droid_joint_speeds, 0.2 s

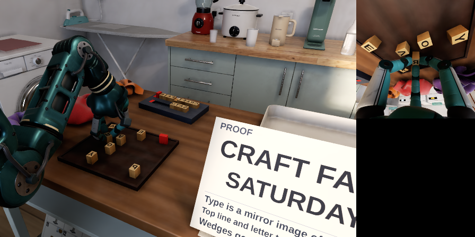R joints -14 7 120 -24 -101 -116, 450 87 39, 13 29 -95, -59 79 16, 13, tips 0 -16 152, 15 8 152, -10 6 150. Torso joints 689. Base. Camera 1 -355 406, 79 39 -47, 45 -89 2

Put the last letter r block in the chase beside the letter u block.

[0.00, 0.13, 0.19, -0.03, -0.30, -0.14, 1.00, 0.000, 0.000, 0.000, 0.000, 0.000, 0.000, 0.000, 0.000, 0.000, 0.000, 0.000, 0.000, 0.00]
